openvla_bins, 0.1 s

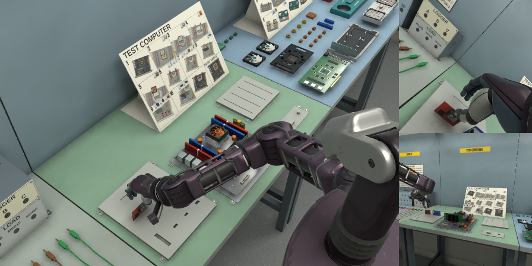R -168 183 1161, -22 55 81, -76 -62 21, 24, tips 12 21 104, 20 58 105, 6 57 105, -8 33 56, -18 33 50. Base. Camera 1043, 0 -70 -72

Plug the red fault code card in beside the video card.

128 128 128 128 128 128 78 128 128 128 128 128 128 128 128 128 128 128 128 128 128 128 128 128 128
